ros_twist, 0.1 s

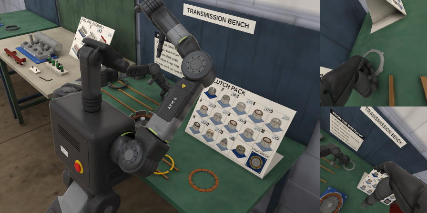R 435 49 1271, -1 0 -100, 100 0 -1, 96, tips 15 -12 123, 21 106 124, 4 106 125, -13 107 122, -28 104 102. L 632 222 846, 0 0 -100, -50 87 1, 1, tips 18 -34 106, 19 -56 108, 6 -43 71, -10 -40 63, -21 -39 57. Base. Camera -355 -711 1713, 59 60 -55, 72 -69 2

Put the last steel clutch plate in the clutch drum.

right_twist: {linear: {x: 0.000, y: 0.000, z: 0.000}, angular: {x: 0.00, y: 0.00, z: 0.00}}
right_gripper: {position: 0.096}
right_thumb: {thumb_x: 0.000, thumb_y: 0.000, thumb_z: 0.000}
right_index: {index_x: 0.000, index_y: 0.000, index_z: 0.000}
right_middle: {middle_x: 0.000, middle_y: 0.000, middle_z: 0.000}
right_ring: {ring_x: 0.000, ring_y: 0.000, ring_z: 0.000}
right_little: {little_x: 0.000, little_y: 0.000, little_z: 0.000}
left_twist: {linear: {x: -0.003, y: -0.004, z: 0.031}, angular: {x: 0.14, y: 0.12, z: 0.01}}
left_gripper: {position: 0.000}
left_thumb: {thumb_x: 0.000, thumb_y: -0.010, thumb_z: -0.009}
left_index: {index_x: 0.000, index_y: 0.001, index_z: -0.009}
left_middle: {middle_x: 0.000, middle_y: 0.000, middle_z: 0.000}
left_ring: {ring_x: 0.000, ring_y: 0.000, ring_z: 0.000}
left_little: {little_x: 0.000, little_y: 0.000, little_z: 0.000}
cmd_vel: {linear: {x: 0.000, y: 0.000}, angular: {z: 0.00}}
